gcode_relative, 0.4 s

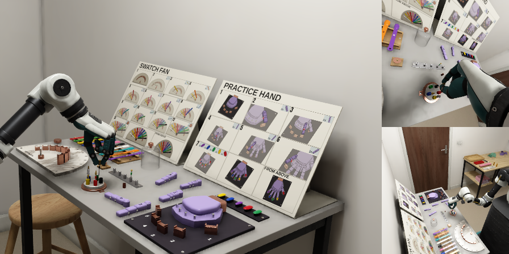R 445 -315 76, 0 0 -100, 86 -52 0, 0, tips 15 37 124, 16 56 125, 6 44 69, -10 41 61, -22 40 55. Base. Camera -200 -1371 509, 65 71 -26, 75 -66 5

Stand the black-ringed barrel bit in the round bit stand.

G91 G1 X4.1 Y-4.4 Z-4.8
